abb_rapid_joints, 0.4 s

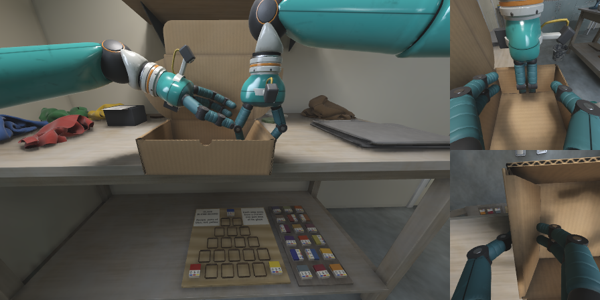R joints 92 45 -57 94 78 -99 -22, 521 -93 835, 0 0 -100, 4 100 0, 30, tips 0 -20 146, 12 27 146, -12 27 147. L joints 71 47 -39 93 112 -56 29, 527 -21 904, -4 -91 -42, -99 9 -11, 86, tips 0 52 146, 12 -51 147, -12 -51 147. Torso joints 402. Base. Camera 190 -3 964, 92 -3 -39, -4 -100 0
T_ROB_R: MoveAbsJ [91.6,44.7,-57.0,94.2,78.0,-98.6,-21.8], vmax, fine, tool0;
T_ROB_R: g_MoveTo 30.0;
T_ROB_R: Set_thumb [0.0,-20.5,145.6];
T_ROB_R: Set_index [11.5,26.6,146.4];
T_ROB_R: Set_middle [-11.5,26.6,146.6];
T_ROB_L: MoveAbsJ [71.2,46.6,-38.8,92.8,111.8,-56.1,29.3], vmax, fine, tool0;
T_ROB_L: g_MoveTo 86.2;
T_ROB_L: Set_thumb [0.0,52.2,146.1];
T_ROB_L: Set_index [11.5,-51.2,146.7];
T_ROB_L: Set_middle [-11.5,-51.1,146.8];
Set_torso [401.6];
Set_base [0.0,0.0,0.0];

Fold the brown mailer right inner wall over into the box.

T_ROB_R: MoveAbsJ [91.2,45.2,-56.7,94.4,78.1,-98.3,-22.2], vmax, fine, tool0;
T_ROB_R: g_MoveTo 8.3;
T_ROB_R: Set_thumb [0.0,-10.9,142.4];
T_ROB_R: Set_index [11.5,17.4,144.7];
T_ROB_R: Set_middle [-11.5,17.5,144.9];
T_ROB_L: MoveAbsJ [70.6,37.9,-39.5,89.1,113.5,-49.8,24.6], vmax, fine, tool0;
T_ROB_L: g_MoveTo 86.5;
T_ROB_L: Set_thumb [0.0,51.4,145.7];
T_ROB_L: Set_index [11.5,-51.3,146.6];
T_ROB_L: Set_middle [-11.5,-50.5,146.7];
Set_base [0.1,0.0,0.0];
